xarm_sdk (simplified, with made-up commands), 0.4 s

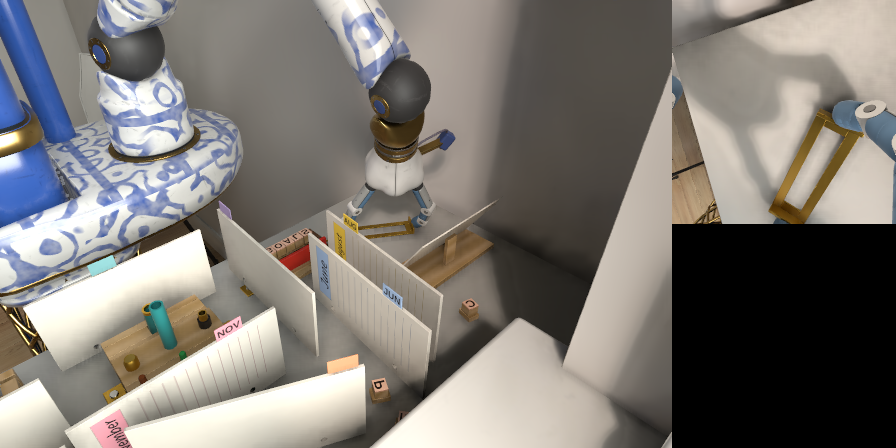R 289 -367 29, 26 27 -93, -64 -67 -38, 128, tips 0 -82 146, 40 24 148, -77 43 144. Base. Camera -192 -813 470, 51 63 -59, 76 -65 -5
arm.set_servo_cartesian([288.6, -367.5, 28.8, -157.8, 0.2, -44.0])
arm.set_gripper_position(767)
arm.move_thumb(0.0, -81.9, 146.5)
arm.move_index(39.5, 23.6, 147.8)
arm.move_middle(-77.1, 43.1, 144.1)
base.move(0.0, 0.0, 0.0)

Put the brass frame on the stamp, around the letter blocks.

arm.set_servo_cartesian([288.3, -364.9, 47.7, -157.8, 0.2, -42.5])
arm.set_gripper_position(679)
arm.move_thumb(0.0, -81.8, 146.3)
arm.move_index(31.9, 23.9, 146.9)
arm.move_middle(-71.2, 40.8, 146.0)
base.move(-0.2, 0.0, 0.0)
